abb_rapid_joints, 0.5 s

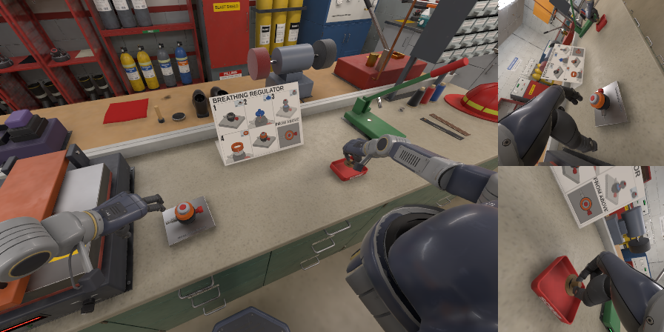R joints 84 82 -111 59 105 -25 -50, 479 -651 68, 7 -39 -92, 99 17 1, 1, tips 15 34 124, 16 56 125, 7 45 63, -10 43 55, -22 42 51. L joints 67 96 -106 122 71 -26 -4, 436 135 183, 34 0 -94, -42 90 -15, 85, tips 15 4 125, 24 -97 125, 6 -96 126, -10 -40 66, -21 -39 60. Torso joints 675. Base. Head -22 47. Camera 107 -31 656, 63 -26 -73, -38 -93 0
T_ROB_R: MoveAbsJ [84.3,81.8,-111.0,59.3,104.5,-25.2,-49.9], vmax, fine, tool0;
T_ROB_R: g_MoveTo 1.5;
T_ROB_R: Set_thumb [15.2,34.0,124.1];
T_ROB_R: Set_index [16.0,56.3,125.3];
T_ROB_R: Set_middle [6.6,44.7,62.9];
T_ROB_R: Set_ring [-10.1,43.4,55.4];
T_ROB_R: Set_little [-21.9,41.9,50.7];
T_ROB_L: MoveAbsJ [66.7,95.9,-106.1,121.9,70.8,-25.8,-3.9], vmax, fine, tool0;
T_ROB_L: g_MoveTo 85.1;
T_ROB_L: Set_thumb [15.2,3.6,124.5];
T_ROB_L: Set_index [23.6,-96.6,125.3];
T_ROB_L: Set_middle [6.4,-96.4,125.7];
T_ROB_L: Set_ring [-9.8,-40.0,65.9];
T_ROB_L: Set_little [-21.2,-39.4,59.8];
Set_torso [674.8];
Set_base [0.0,0.0,0.0];
Set_head [-22.1,47.1];

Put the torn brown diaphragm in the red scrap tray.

T_ROB_R: MoveAbsJ [84.0,79.0,-110.1,57.0,104.3,-24.8,-52.4], vmax, fine, tool0;
T_ROB_R: g_MoveTo 0.0;
T_ROB_R: Set_thumb [16.8,48.5,119.1];
T_ROB_R: Set_index [18.3,42.2,119.7];
T_ROB_R: Set_middle [6.5,44.7,63.4];
T_ROB_R: Set_ring [-10.3,43.7,55.2];
T_ROB_R: Set_little [-21.5,41.9,50.7];
T_ROB_L: g_MoveTo 84.6;
T_ROB_L: Set_thumb [15.2,3.5,124.6];
T_ROB_L: Set_middle [6.0,-96.6,125.6];
T_ROB_L: Set_ring [-10.3,-40.6,65.6];
T_ROB_L: Set_little [-20.9,-39.4,59.8];
Set_base [-0.2,-0.2,0.0];
